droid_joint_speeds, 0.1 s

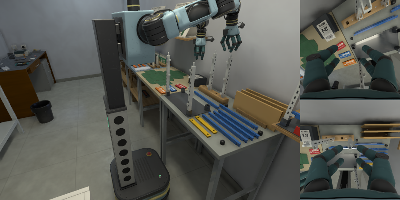R joints 111 14 -113 59 -70 78 -49, 621 -99 1157, 18 0 -98, 0 -100 0, 32, tips 18 -24 131, 19 24 131, -19 24 131, -19 -24 131. L joints 96 22 -99 78 -89 87 -62, 550 104 1080, 6 9 -99, -44 -89 -11, 55, tips 18 36 131, 19 -36 131, -19 -35 131, -19 35 131. Torso joints 810. Base. Camera -193 -855 1350, 31 83 -47, 93 -36 -3

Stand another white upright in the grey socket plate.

[0.00, 0.00, 0.00, 0.00, 0.00, 0.00, 0.00, 0.71, 0.000, 0.000, 0.000, 0.000, 0.000, 0.000, 0.000, 0.000, 0.000, 0.000, 0.000, 0.000, 0.12, -0.56, 0.17, -0.89, 0.05, 0.00, 0.53, 0.51, 0.000, 0.000, 0.000, 0.000, 0.000, 0.000, 0.000, 0.000, 0.000, 0.000, 0.000, 0.000, 0.000, 0.000, 0.000, 0.00]
